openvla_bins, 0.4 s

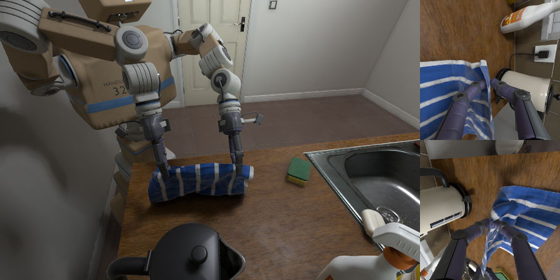R -116 82 531, 19 95 24, -17 -21 96, 0, tips 0 -6 147, 0 8 148. L 74 76 543, 13 99 -10, 6 -11 -99, 0, tips 0 7 146, 0 -8 148. Camera 540, 1 -78 -63

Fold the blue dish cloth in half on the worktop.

128 142 126 128 129 129 0 128 128 128 128 128 128 127 136 132 127 131 146 0 128 128 128 128 128 128
